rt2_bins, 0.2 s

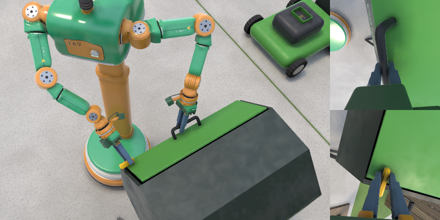R 371 208 934, 36 62 -69, 32 62 72, 16. L 191 372 937, 38 -6 -92, 69 68 24, 14. Camera 897 411 2271, -50 -7 -86, -21 98 4

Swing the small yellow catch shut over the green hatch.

0 128 127 127 118 120 140 254 128 128 128 128 128 128 254
